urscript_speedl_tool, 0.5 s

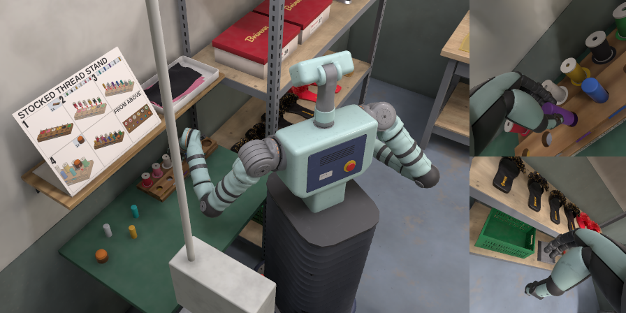R 452 1534 1512, 0 100 0, -44 0 90, 55, tips 13 5 105, 18 73 105, 3 73 106. L -275 1450 1442, 1 100 0, 85 0 -53, 16, tips 14 -24 104, 18 -52 105, 3 -54 105. Base. Camera 1544, -2 71 71, 100 2 0

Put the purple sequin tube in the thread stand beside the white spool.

speedl(in_tool([0.000, 0.000, 0.000, 0.00, 0.00, 0.00]), a=5) # right
rq_move(79) # right
set_thumb([0.000, 0.000, 0.000]) # right
set_index([0.000, 0.000, 0.000]) # right
set_middle([0.000, 0.000, 0.000]) # right
speedl(in_tool([0.000, 0.000, 0.031, 0.00, 0.00, 0.00]), a=5) # left
rq_move(249) # left
set_thumb([0.000, 0.000, 0.000]) # left
set_index([0.000, 0.000, 0.000]) # left
set_middle([0.000, 0.000, 0.000]) # left
set_base([0.000, 0.000, 0.000])
